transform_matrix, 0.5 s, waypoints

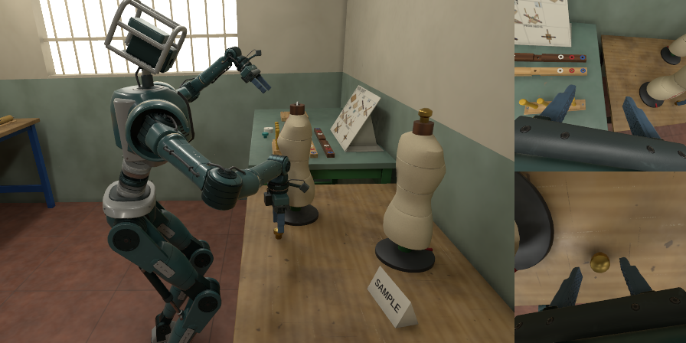R 399 -279 53, 0 0 -100, -9 -100 0, 60. L 516 288 409, 61 -36 -71, -50 -87 1, 76. Base. Camera 92 -1274 651, 22 90 -37, 97 -24 -2
right matrix: 0.996 -0.086 0.002 0.399 -0.086 -0.996 -0.003 -0.279 0.002 0.003 -1.000 0.053; gripper: 0.060
left matrix: 0.614 -0.501 0.610 0.516 -0.348 -0.865 -0.360 0.288 0.708 0.009 -0.706 0.409; gripper: 0.076
base: 0.000 0.000 0.000

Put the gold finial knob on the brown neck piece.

right matrix: 0.996 -0.085 0.003 0.398 -0.085 -0.996 -0.004 -0.279 0.004 0.003 -1.000 0.021
